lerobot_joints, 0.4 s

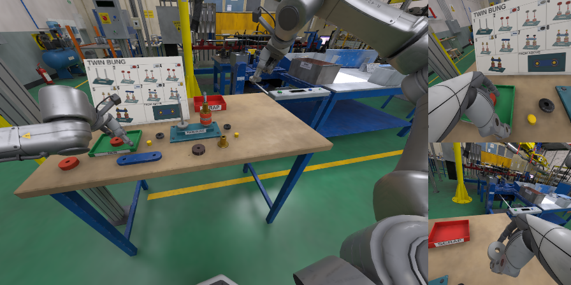R joints 94 84 -60 94 -103 87 -97, 648 -361 223, 27 26 -93, 70 -72 0, 25, tips 14 21 134, 17 76 135, 7 48 67, -11 47 60. L joints 86 68 -79 128 55 -74 119, 650 154 50, 15 -34 -93, -91 -42 1, 46, tips 12 -8 134, 16 -93 135, 7 -47 80, -11 -43 71. Torso joints 511. Base. Camera 137 -27 371, 74 -24 -63, -30 -95 0
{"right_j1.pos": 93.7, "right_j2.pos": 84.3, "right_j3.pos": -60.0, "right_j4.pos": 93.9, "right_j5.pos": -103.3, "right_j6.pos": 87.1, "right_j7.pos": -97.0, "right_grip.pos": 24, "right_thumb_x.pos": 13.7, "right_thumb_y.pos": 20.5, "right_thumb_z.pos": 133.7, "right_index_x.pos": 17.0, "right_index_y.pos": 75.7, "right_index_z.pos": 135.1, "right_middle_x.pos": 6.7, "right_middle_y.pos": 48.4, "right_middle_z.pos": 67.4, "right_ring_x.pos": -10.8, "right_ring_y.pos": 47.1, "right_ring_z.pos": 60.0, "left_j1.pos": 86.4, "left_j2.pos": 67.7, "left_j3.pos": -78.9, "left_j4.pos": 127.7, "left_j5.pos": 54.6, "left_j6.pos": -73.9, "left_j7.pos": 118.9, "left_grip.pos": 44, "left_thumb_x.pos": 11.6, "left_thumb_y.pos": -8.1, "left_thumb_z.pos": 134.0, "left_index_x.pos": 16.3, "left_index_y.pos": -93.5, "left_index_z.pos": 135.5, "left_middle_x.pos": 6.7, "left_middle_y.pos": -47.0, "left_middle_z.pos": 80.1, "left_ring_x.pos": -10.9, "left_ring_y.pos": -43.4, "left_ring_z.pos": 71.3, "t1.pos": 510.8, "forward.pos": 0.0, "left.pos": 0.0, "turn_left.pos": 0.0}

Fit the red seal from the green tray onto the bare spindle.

{"right_j1.pos": 93.7, "right_j2.pos": 84.3, "right_j3.pos": -60.0, "right_j4.pos": 93.9, "right_j5.pos": -103.3, "right_j6.pos": 87.2, "right_j7.pos": -97.1, "right_grip.pos": 10, "right_thumb_x.pos": 10.7, "right_thumb_y.pos": 40.5, "right_thumb_z.pos": 128.7, "right_index_x.pos": 18.7, "right_index_y.pos": 56.4, "right_index_z.pos": 129.9, "right_middle_x.pos": 6.7, "right_middle_y.pos": 48.4, "right_middle_z.pos": 67.3, "right_ring_x.pos": -10.8, "right_ring_y.pos": 47.1, "right_ring_z.pos": 60.0, "left_j1.pos": 83.6, "left_j2.pos": 73.9, "left_j3.pos": -78.2, "left_j4.pos": 121.7, "left_j5.pos": 57.3, "left_j6.pos": -64.5, "left_j7.pos": 106.8, "left_grip.pos": 45, "left_thumb_x.pos": 11.9, "left_thumb_y.pos": -7.7, "left_thumb_z.pos": 133.9, "left_index_x.pos": 16.3, "left_index_y.pos": -93.7, "left_index_z.pos": 135.5, "left_middle_x.pos": 6.8, "left_middle_y.pos": -46.9, "left_middle_z.pos": 79.7, "left_ring_x.pos": -10.9, "left_ring_y.pos": -43.9, "left_ring_z.pos": 71.2, "t1.pos": 510.6, "forward.pos": 0.0, "left.pos": 0.1, "turn_left.pos": 0.0}
